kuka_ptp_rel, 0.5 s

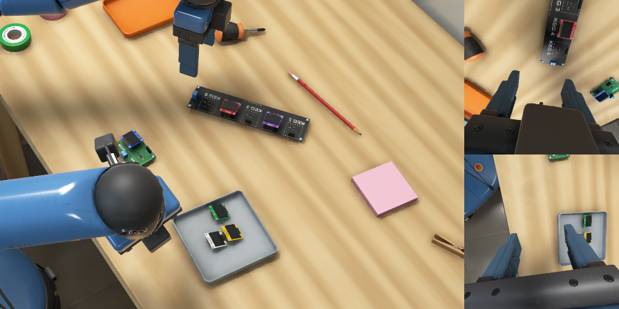R joints -26 28 72 23 -95 60, 524 96 943, -11 37 -92, 54 80 26, 64. L joints 28 15 94 0 -109 -27, 468 420 942, -1 0 -100, 1 -100 0, 64. Torso joints 774. Camera 761 -370 1844, -15 56 -81, 93 35 7

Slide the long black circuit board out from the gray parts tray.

R: PTP_REL {A1 -2.31, A2 -7.25, A3 0.56, A4 18.75, A5 27.35, A6 32.20}
L: PTP_REL {A1 -5.84, A2 11.43, A3 -18.80, A4 -0.05, A5 7.77, A6 6.98}
